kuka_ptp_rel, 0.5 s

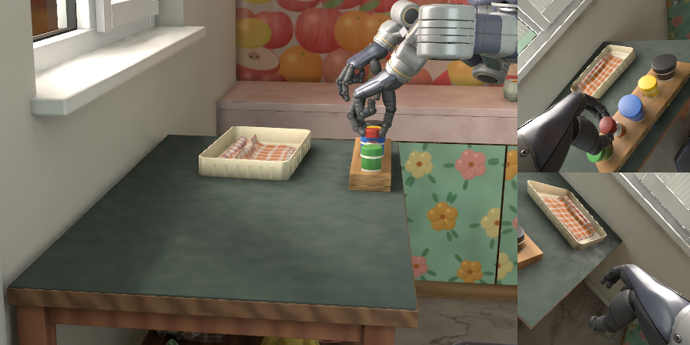R joints 94 62 -75 124 68 -80 7, 390 -310 887, 0 1 -100, 97 24 0, 64, tips 15 7 124, 24 86 125, 6 86 125, -10 40 66, -21 39 59. L joints 52 96 -94 137 56 -69 73, 359 107 887, -1 0 -100, -94 34 1, 25, tips 15 -27 124, 24 -68 125, 6 -66 125, -10 -43 56, -22 -41 51. Torso joints 480. Base. Camera 368 1914 1278, 12 -96 -26, -99 -13 0

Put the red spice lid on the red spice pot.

R: GRIP(64.4)
L: PTP_REL {A1 0.06, A2 -1.20, A3 -1.90, A4 -0.15, A5 -2.27, A6 0.41, A7 0.17}
L: GRIP(10.2)
L: SET_thumb({thumb_x 0.9, thumb_y -1.0, thumb_z -0.8})
